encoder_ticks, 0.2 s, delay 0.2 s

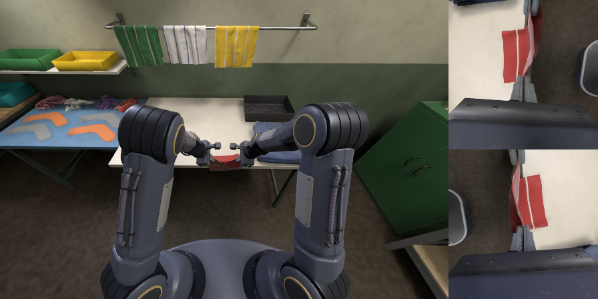R joints -27 43 -24 104 36 20 -117, 534 -74 941, 33 31 -89, 94 -1 35, 2. L joints -39 49 -40 102 59 28 -133, 537 61 943, 33 -32 -89, -94 1 -35, 3. Torso joints 563. Base. Head 0 49. Camera 51 -1 1574, 66 0 -75, 0 -100 0
1741,2537,1774,3226,2457,2276,721,2,1600,2605,1590,3213,2718,2367,533,3,563,0,0,2048,2047,2603

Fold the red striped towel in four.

1730,2630,1699,3047,2411,2507,834,3,1612,2711,1511,3035,2626,2589,709,4,563,0,0,2048,2049,2603
